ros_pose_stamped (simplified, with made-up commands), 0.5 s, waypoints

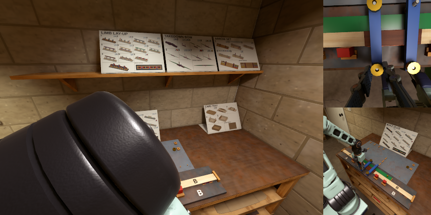R 306 193 88, 0 0 -100, 22 -98 0, 27. Base. Camera 10 114 691, 90 -21 -39, -23 -97 0
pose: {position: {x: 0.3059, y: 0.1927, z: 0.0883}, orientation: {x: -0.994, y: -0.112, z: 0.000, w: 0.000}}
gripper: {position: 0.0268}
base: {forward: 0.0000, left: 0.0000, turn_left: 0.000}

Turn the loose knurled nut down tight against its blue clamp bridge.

pose: {position: {x: 0.3057, y: 0.1916, z: 0.0889}, orientation: {x: -0.986, y: -0.166, z: 0.000, w: 0.000}}
gripper: {position: 0.0418}
base: {forward: 0.0000, left: 0.0002, turn_left: 0.000}
